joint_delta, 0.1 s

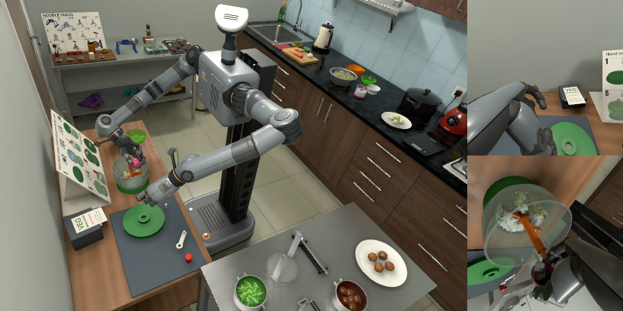R joints 38 28 -42 66 -75 88 -37, 497 43 961, -2 99 -16, -76 -12 -64, 32, tips 17 20 124, 26 71 125, 6 67 125, -14 42 56. L joints 99 106 -123 116 -109 17 -106, 516 302 1026, 18 -45 -88, -93 -36 0, 21, tips 17 -20 107, 26 -72 109, 6 -44 75, -13 -40 66. Torso joints 733. Base. Camera 697 1022 1892, -45 -60 -66, -86 50 12

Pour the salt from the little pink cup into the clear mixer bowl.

R455491532499539476472485t501517497i499491498m500493498r500500500 L500500500500501500499500t500499501i500500500m500500500r500500500 B500500500
